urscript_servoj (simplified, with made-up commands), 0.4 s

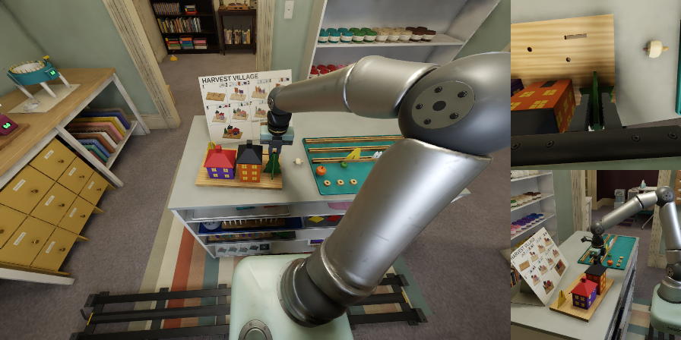R joints 44 18 62 113 -19 59 31, 461 61 112, 0 1 -100, -8 -100 -1, 16. Torso joints 485. Base. Head -2 51. Camera 8 147 590, 62 -2 -78, -3 -100 0
servoj([0.7735, 0.3222, 1.0753, 1.9780, -0.3249, 1.0277, 0.5338])
rq_move(217)
set_torso([0.485])
set_base([0.000, 0.000, 0.0000])
set_head([-0.0312, 0.8984])

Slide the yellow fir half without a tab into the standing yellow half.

servoj([0.8661, 0.2090, 1.1115, 1.8558, -0.1960, 1.1949, 0.4263])
rq_move(194)
